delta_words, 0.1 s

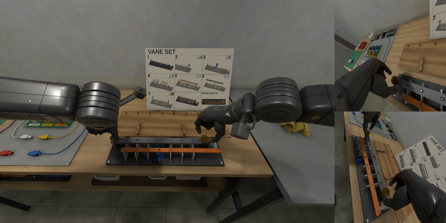R 133 349 269, 0 100 0, -70 0 72, 23, tips 15 20 124, 16 73 125, 6 44 74, -10 40 66, -22 39 59. L -189 349 271, 0 100 0, 70 0 -71, 23, tips 15 -21 125, 15 -73 126, 6 -44 74, -10 -40 66, -21 -40 59. Base. Head 0 32. Camera 1265, 0 67 74, 100 0 0

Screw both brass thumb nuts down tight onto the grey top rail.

R down 5 tipaway 0 close 1t500500500i500500500m500500499r500500500l500500500 L down 5 close 1t500500500i500501499m500500500r500500500l500500500 B500500500
